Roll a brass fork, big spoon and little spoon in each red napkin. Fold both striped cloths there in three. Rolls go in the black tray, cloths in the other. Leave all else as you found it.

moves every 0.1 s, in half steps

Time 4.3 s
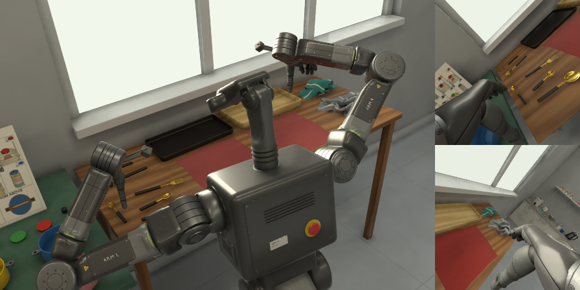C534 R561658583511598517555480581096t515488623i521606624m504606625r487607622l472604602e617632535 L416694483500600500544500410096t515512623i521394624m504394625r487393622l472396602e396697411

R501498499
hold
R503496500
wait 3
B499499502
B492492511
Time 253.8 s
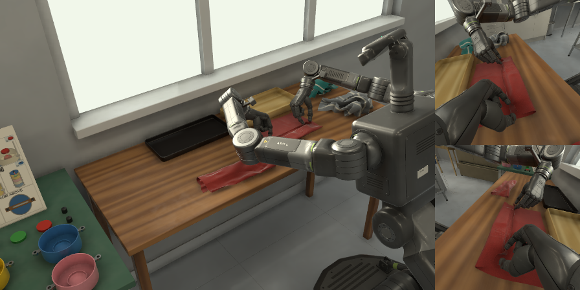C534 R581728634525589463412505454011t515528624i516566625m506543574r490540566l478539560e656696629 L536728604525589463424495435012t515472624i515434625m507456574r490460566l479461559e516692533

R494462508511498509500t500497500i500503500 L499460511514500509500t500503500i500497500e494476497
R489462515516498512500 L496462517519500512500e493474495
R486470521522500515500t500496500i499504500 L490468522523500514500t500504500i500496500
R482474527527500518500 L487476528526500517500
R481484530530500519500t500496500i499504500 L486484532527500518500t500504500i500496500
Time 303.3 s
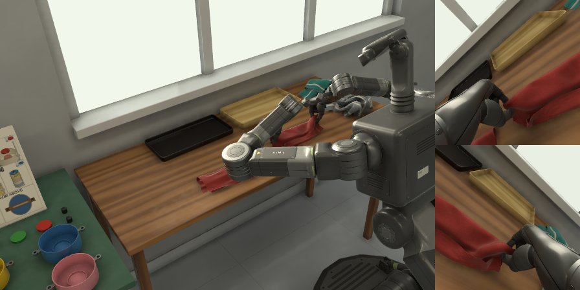C534 R591725627499600500444499583000t516540624i517556625m507545563r490543556l478542551e677698631 L541725594500600501556501417000t515461624i516445625m507455563r490457556l478458551e506692512

hold
R501496499 L500494497
R501492499 L500492497
R501488499 L500488497
R501486499 L501486499
R501484499 L500482500
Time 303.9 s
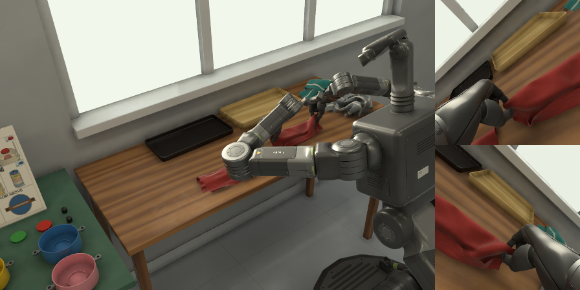C534 R591724627499600500444499583000t516540624i517556625m507545563r490543556l478542551e677698631 L541724594500600501556501417000t515461624i516445625m507455563r490457556l478458551e506691512

R501482499 L500482500
R501482499 L500482497
R501482499 L500482497
R501482499 L501480499
R503480500 L501480499
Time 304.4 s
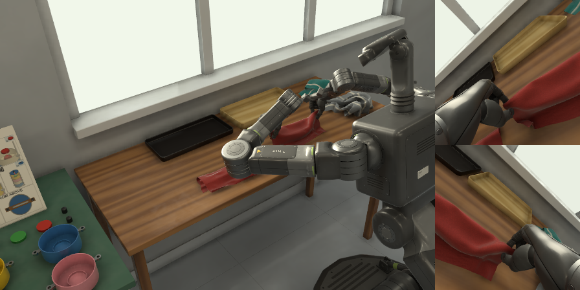C534 R591720627499600500444499583000t516540624i517556625m507545563r490543556l478542551e676696632 L541720594500600501556501417000t515461624i516445625m507455563r490457556l478458551e506689513

R503482500 L501480499
R501482499 L500482497
R501484499 L500482497
R501484499 L499484499
R503486500 L500486500
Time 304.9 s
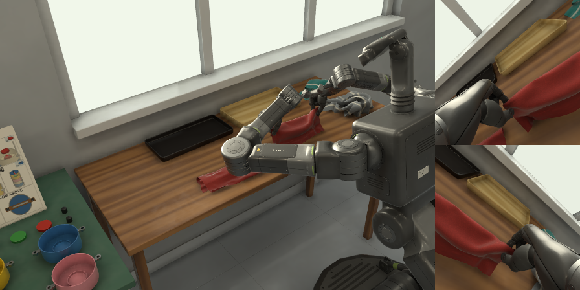C534 R591716627499600500444499583000t516540624i517556625m507545563r490543556l478542551e676694632 L541716594500600501556501417000t515461624i516445625m507455563r490457556l478458551e506687513

R501490499 L501490499
R501494499
hold
hold
hold
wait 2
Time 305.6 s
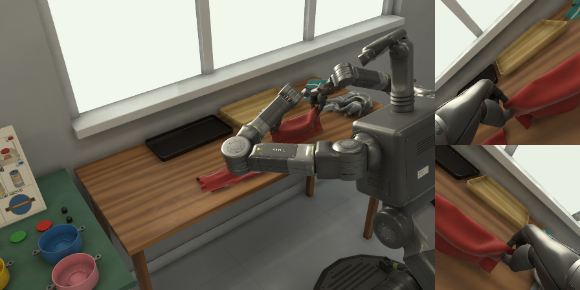C534 R591715627499600500444499583000t516540624i517556625m507545563r490543556l478542551e675694632 L541715594500600501556501417000t515461624i516445625m507455563r490457556l478458551e506687514

hold
hold
hold
hold
hold
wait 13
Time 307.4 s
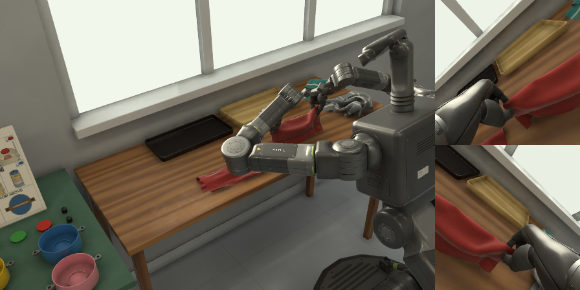C534 R591715627499600500444499583000t516540624i517556625m507545563r490543556l478542551e675694632 L541715594500600501556501417000t515461624i516445625m507455563r490457556l478458551e506687514

hold
hold
R500492500 L500492500
R499486501 L499486501
R498478504 L497478506
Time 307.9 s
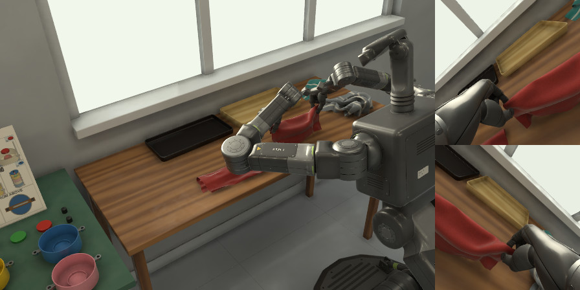C534 R591714627499600500444499583000t516540624i517556625m507545563r490543556l478542551e675693632 L541714594500600501556501417000t515461624i516445625m507455563r490457556l478458551e506686514

R497472506 L497472506
R497466508 L495466507e502478511
R495466507e490476504 L495464507e501476510
R495464507 L494464508
R494464508 L495464507
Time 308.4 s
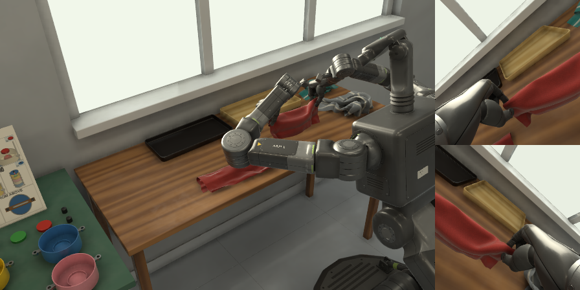C534 R589706630499600500444499583000t516540624i517556625m507545563r490543556l478542551e673688633 L539706596500600501556501417000t515461624i516445625m507455563r490457556l478458551e506682516

R495466507 L495466507
R495470507 L495470507
R498474504e496482501 L497476506
R500480503e499480501 L499482501
Re500484500 L500488500
